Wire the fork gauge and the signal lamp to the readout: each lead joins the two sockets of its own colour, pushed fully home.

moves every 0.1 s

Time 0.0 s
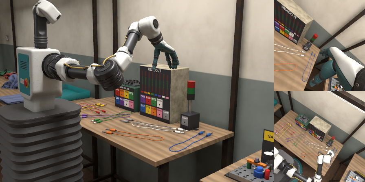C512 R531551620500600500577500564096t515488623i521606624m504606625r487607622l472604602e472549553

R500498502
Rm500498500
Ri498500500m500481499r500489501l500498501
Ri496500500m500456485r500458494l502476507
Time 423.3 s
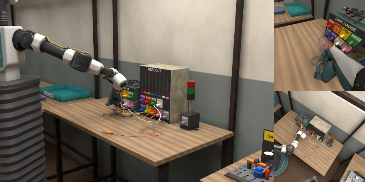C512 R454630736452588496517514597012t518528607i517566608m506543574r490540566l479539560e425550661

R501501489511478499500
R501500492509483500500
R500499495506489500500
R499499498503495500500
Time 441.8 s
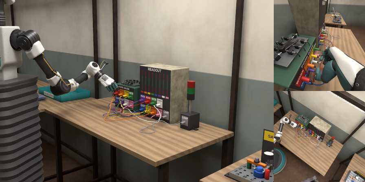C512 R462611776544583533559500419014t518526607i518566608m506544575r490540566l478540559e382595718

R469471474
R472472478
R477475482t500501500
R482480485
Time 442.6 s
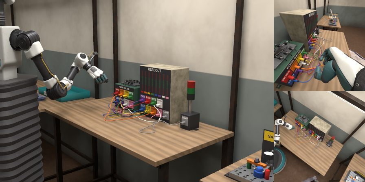C512 R447596763544583533559500419012t518528606i518566608m506544575r490540566l478540559e380598707

hold
hold
hold
hold
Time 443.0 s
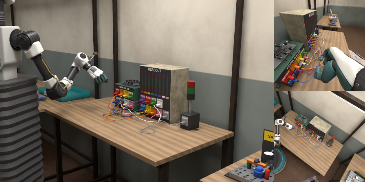C512 R447596763544583533559500419012t518528606i518566608m506544575r490540566l478540559e380598707

hold
R499499501
hold
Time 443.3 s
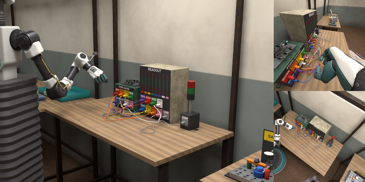C512 R447596763544584533559500419012t518528606i518566608m506544575r490540566l478540559e379598708

hold
hold
hold
hold
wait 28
done
